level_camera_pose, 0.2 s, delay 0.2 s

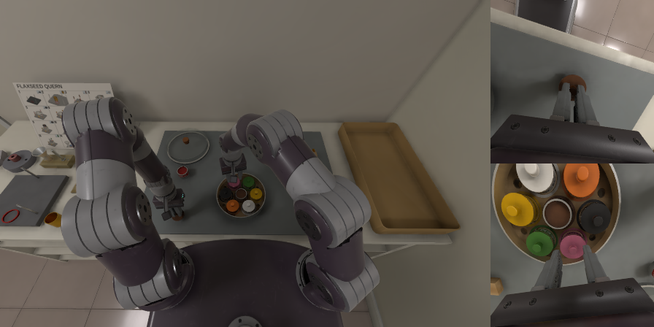R -46 702 421, 0 100 0, -96 0 -27, 38. L -266 734 280, 1 99 -13, -99 0 -10, 12. Base. Head 0 55. Camera 791, 0 82 57, 100 0 0
R489675355500600500404500473038 L434684320501599487401500490012 B500500500 E500500

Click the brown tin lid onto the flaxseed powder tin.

R505670365499600502414500449038 L447668324500599486400500501000
